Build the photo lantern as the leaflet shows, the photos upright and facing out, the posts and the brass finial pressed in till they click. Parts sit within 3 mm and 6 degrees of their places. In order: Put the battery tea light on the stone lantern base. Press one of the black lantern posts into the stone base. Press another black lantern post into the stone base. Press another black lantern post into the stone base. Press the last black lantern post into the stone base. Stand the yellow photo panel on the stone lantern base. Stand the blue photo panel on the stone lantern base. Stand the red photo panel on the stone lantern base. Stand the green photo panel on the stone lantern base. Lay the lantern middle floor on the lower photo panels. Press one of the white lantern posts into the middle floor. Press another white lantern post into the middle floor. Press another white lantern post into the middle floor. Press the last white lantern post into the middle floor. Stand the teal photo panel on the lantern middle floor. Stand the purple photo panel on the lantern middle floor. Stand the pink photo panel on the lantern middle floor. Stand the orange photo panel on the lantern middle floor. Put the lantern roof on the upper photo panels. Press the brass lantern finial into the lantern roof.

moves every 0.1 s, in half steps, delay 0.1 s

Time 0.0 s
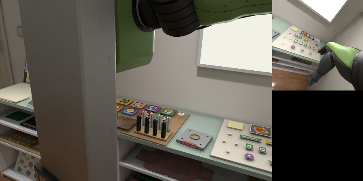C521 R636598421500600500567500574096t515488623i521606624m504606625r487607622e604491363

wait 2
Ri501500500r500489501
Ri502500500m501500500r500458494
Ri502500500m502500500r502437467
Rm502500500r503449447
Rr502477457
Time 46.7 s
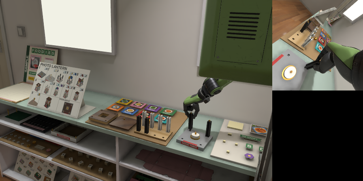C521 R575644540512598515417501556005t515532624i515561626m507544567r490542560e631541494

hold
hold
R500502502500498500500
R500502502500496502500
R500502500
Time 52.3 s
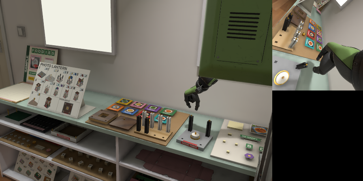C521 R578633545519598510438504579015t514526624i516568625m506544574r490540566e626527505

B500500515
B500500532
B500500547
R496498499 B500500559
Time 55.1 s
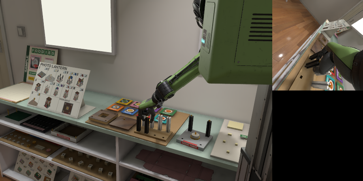C521 R518647534510598518412500547012t515529624i516567625m506544574r490540566e586548504

Rt500504500i499497500
Rt500503500i500497500
Rt500503500i500497500
Rt500504500i500497500
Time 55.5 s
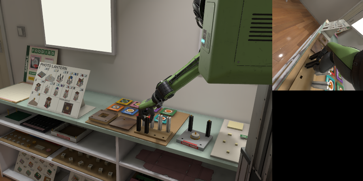C521 R518647534510598518412500547006t515533624i515564625m506544574r490540566e586548504

Ri500499500
Rt500502499i500497499m500499499r500500499
Rt500502499m500499497r500500497
Rt500504499i500495499
Rm500500497r500500497
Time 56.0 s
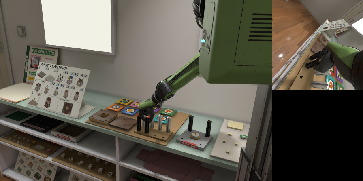C521 R518647534510598518412500547005t515533624i515563625m506543572r490540564e586548504

Rm500500497r500501498
Rr500501498
hold
R500498500
R499484502
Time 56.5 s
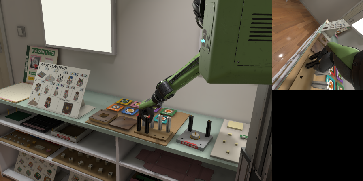C521 R518647534510598518412500547005t515533624i515563625m506543569r490541561e586548504

R498470499
R495464485499494497500
R491466467499486495500
R486466436499474495500
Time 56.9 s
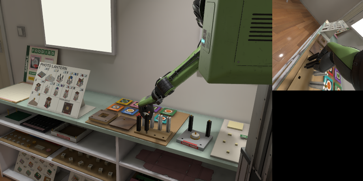C521 R517641532511598518410502544005t515533624i515563625m506543569r490541561e585539509

R485468408498464492500t501505499m500501499r500500499
R486476390497460494500
R492482384497462498500i501495499m500500499
R496486384496464500500m500500499
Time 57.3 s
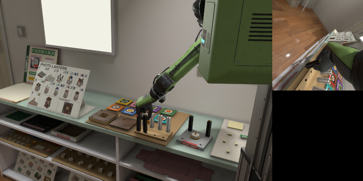C521 R514636512510597520402506520005t515534625i515563625m507544568r490541560e586537510

R499488391496466502500
R500490412497474505500
R500492440498484503500
R499496469499492502500
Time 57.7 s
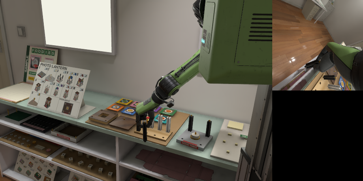C521 R513633491504598520400504498005t515534625i516563625m507544567r490541560e593543504

hold
R501500498497500501500
hold
hold
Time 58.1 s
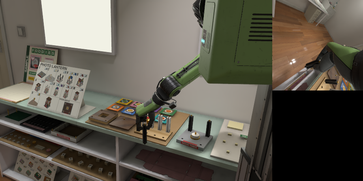C521 R513633489503598519400503496005t515534625i516563625m507544567r490541560e593543504

hold
B500500494
B500500482
B500500467
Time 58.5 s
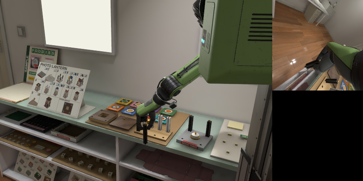C521 R515633490503598519400504498005t515534625i516563625m507544567r490541560e596543503

R502500501 B500500454
B500500444
R502500501 B500500436
B500500429
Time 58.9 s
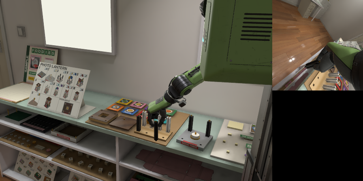C521 R532633498506598518401504514005t515534625i516563625m507544567r490541560e613543499

B500500425
B500500423
B500500423
B500500427
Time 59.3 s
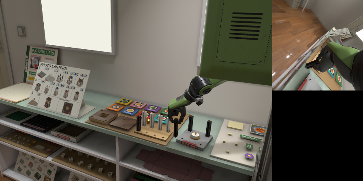C521 R557633506510598516407504536005t515534625i516563625m507544567r490541560e636543488

B500500433
B500500441
B500500450
B500500462
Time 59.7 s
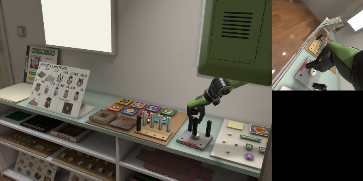C521 R577633507513598514415504552005t515534625i516563625m507544567r490541560e652543476

B500500475
R498500500 B500500488
hold
hold
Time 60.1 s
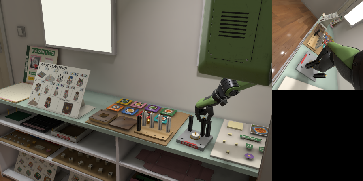C521 R582633507513598513417503556005t515534625i516563625m507544567r490541560e655543472

hold
hold
R498518498502500502500
R496538498504500502500
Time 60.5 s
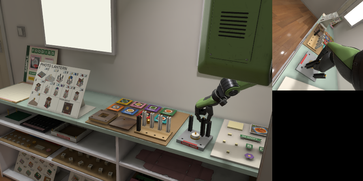C521 R582634507513598514417503556005t515534625i516563625m507544567r490541560e655545470

R498548496506500501500
R500544496
R500528498
hold
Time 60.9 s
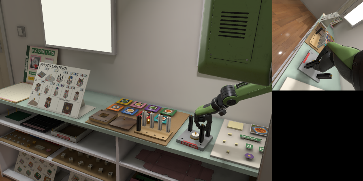C521 R582643507512598517417501556005t515534625i516563625m507544567r490541560e652555460

hold
hold
R500500500498504502500
R500502500498506502500
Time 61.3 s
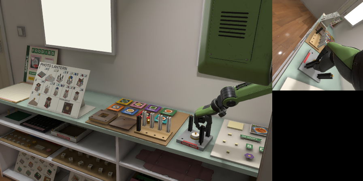C521 R582643507512598516418500557005t515534625i516563625m507544567r490541560e652555460

R500504500498506500500
R500506500
hold
R500504498
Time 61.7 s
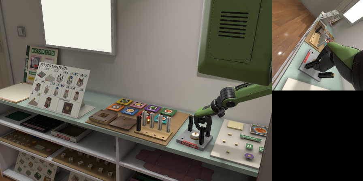C521 R582644507512598515419501559005t515534625i516562625m507544567r490541560e652556459

R500506498
R502508500
hold
R500502500500500500500
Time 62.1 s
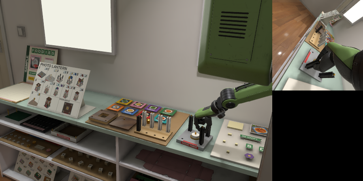C521 R582645507512598516419500559005t515534625i516562625m507544567r490541560e651557458

hold
hold
R500492500500498502500
R498486500500496502500
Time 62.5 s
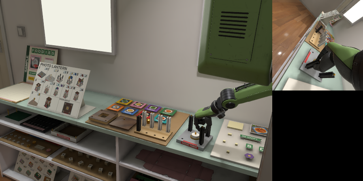C521 R582645507512598516419500559005t515534625i516562625m507544567r490541560e651557458

hold
R500498500
hold
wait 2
R500502500500502502500
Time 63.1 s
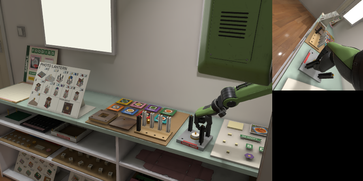C521 R582644507511598516418500558005t515534625i516562625m507544567r490541560e652555460

R500504500
R500506500500502500500
R500506500
hold
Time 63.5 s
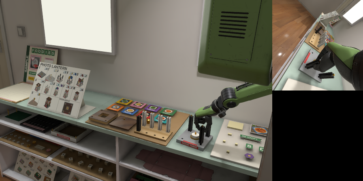C521 R582645507510598515419499559005t515534625i516562625m507544567r490541560e652556459

R500504500
R500506500
R500506498
hold
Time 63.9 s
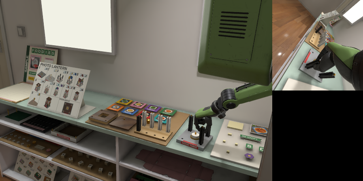C521 R582646507510598516419499559005t515534625i516562625m507544567r490541560e651557458

R500502500
hold
hold
R500502498500500502500
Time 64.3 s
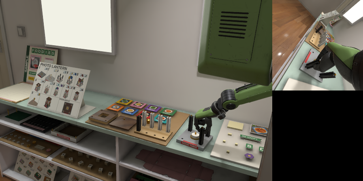C521 R582646507510598516419499559005t515534625i516562625m507544567r490541560e651557458

R502506496500498502500t499504499i500496499m500500501
R502510496i500497499
R502514498t500503499r500500501
R506518499
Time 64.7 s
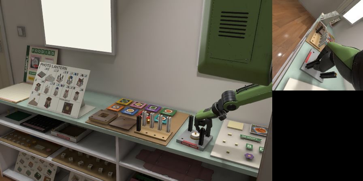C521 R582648506509598516419498558005t514534625i515563625m507544568r490541560e651558456

R510520499m500500501
R514522499
R518526498i500498499r500500501
R518524498
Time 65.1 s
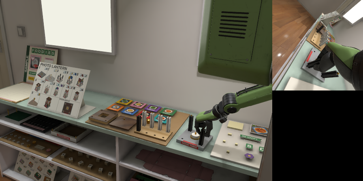C521 R583650506508598517418497558006t515533624i515562625m507545565r490541561e650559456

R516520496
R506508499i500498500m500498506
R498494500
R494488501
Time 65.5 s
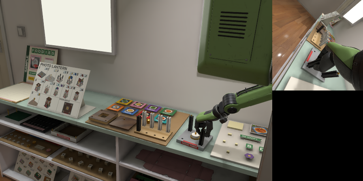C521 R583649506509598516418498558006t515533624i515563625m507545566r490541562e651559456

R494486503t500502499
R496488502
hold
R498498498
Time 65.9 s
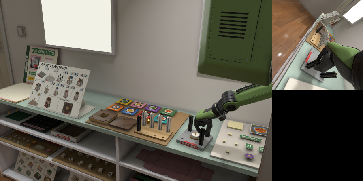C521 R582647506510598516419499558005t515534624i515564626m507544570r490541562e651558457

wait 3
Rt500501500i500498500
Rt500501500i500501500
Rt500499500i500502500
Rt500497500i500503500
Rt500496500i500504500
Rt501495500
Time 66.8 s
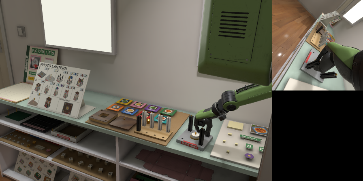C521 R582647506509598516419499558007t514532624i515565626m507544570r490541562e651558457

Rm500500502r500499502
Rt501497500r500499503
R502500500t500498500m500500502
Ri500499500m499500502r500500502
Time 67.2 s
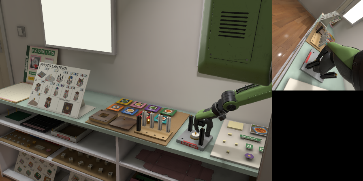C521 R582647506509598516419499558014t515527624i515569626m507544572r490540564e651558457

R500488500
R500464502498500498500m500500502r500500501
R505452508496500496500t500499500i500500499
R512452515496504496500m500500501
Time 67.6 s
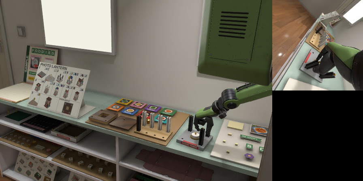C521 R582642506510598515418500558014t515526624i515568626m506543574r490540566e654552463

R526462534495510494500
R544470556495520490500
R562480574497528488500
R577488584499536488500
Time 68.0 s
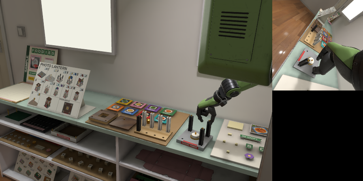C521 R590634515517598510425506566015t515525624i515568625m506543574r490540566e654536480

R587494585501540492500
R595498583501544494500
R599500578504544496500
R600500576506542499500
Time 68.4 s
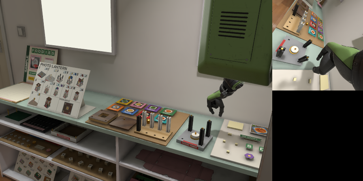C521 R609634533524597503448510585015t515525624i515568625m506543574r490540566e650525492

R591498563506536501500
R571496547504526502500
R543496528504516500500
R519498510502508500500
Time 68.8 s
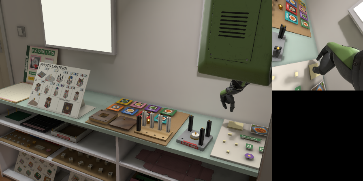C521 R626633546524597501469507595015t515525624i515568625m506543574r490540566e649521494

hold
hold
hold
hold
hold
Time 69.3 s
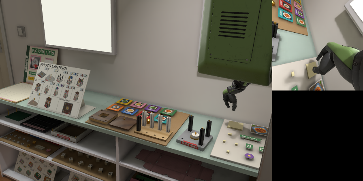C521 R627633546524597501471506596015t515525624i515568625m506543574r490540566e649521494

B500500505
B500500516
B500500529
R496498500 B500500540
B500500550
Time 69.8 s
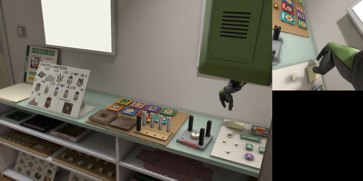C521 R619633549523597502466506594015t515525624i515568625m506543574r490540566e641521499

R496500500 B500500559
R498500500 B500500566
B500500572
B500500576
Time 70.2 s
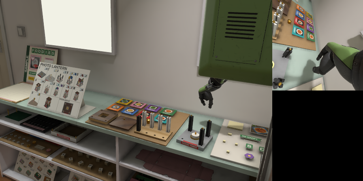C521 R589633554523597507450506586015t515525624i515568625m506543574r490540566e620522510

B500500579
R498498500 B500500580
B500500578
B500500575
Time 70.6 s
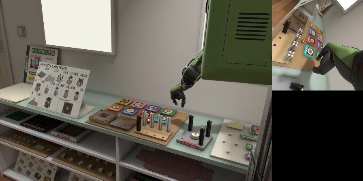C521 R551633553520597512431506572015t515525624i515568625m506543574r490540566e591521517

B500500570
B500500564
B500500556
B500500547
